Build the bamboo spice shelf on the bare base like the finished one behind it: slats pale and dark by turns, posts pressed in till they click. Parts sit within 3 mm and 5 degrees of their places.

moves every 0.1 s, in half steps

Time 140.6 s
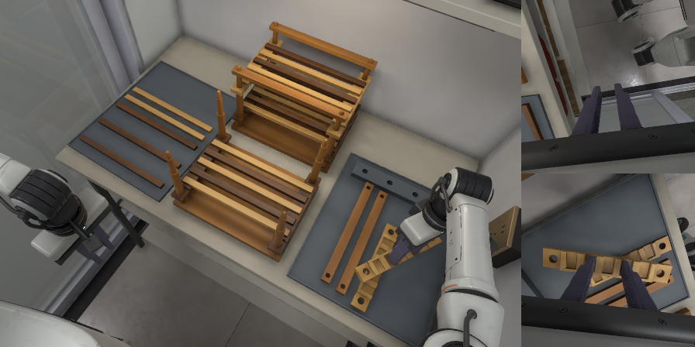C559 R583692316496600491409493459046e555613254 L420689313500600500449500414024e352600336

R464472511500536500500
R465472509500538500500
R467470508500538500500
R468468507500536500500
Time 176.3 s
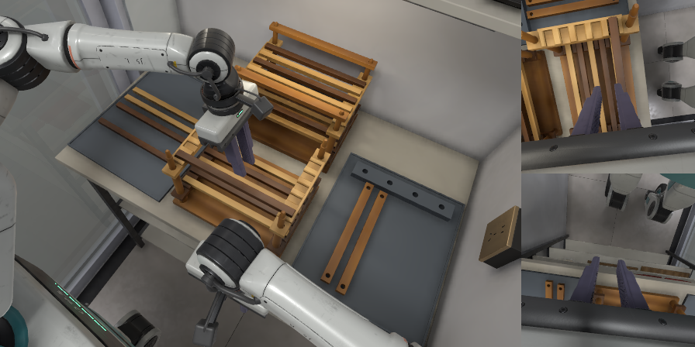C559 R493667285500600500412500547031e551599237 L493657351518598489450500413024e408595357

L439490579
L439496579
L436502579500502500500
L436506579e447506513
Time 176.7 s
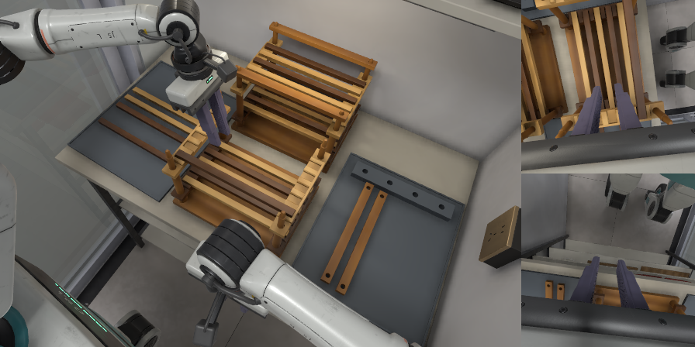C559 R493667285500600501412500547031e551599237 L481656366519598489450500414024e395598362

L435514577501502501500
L438520575
L439532573
L442540573500502500500
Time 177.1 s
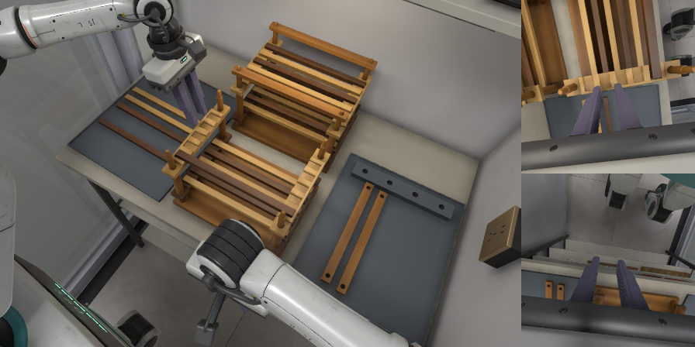C559 R493667285500600500412500547031e551598237 L466662385518598489449500414024e385601364

L445550571
L450556567
L457564563
L461570559
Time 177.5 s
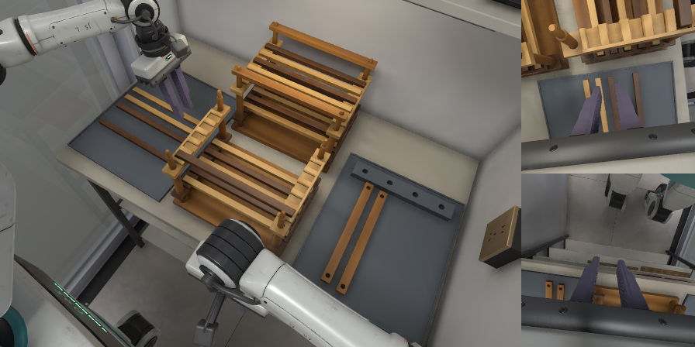C559 R493667285500600501412500547031e551598237 L455675399518598488448499415024e380608366

L466578555
L470582551
L479580543
L485574535
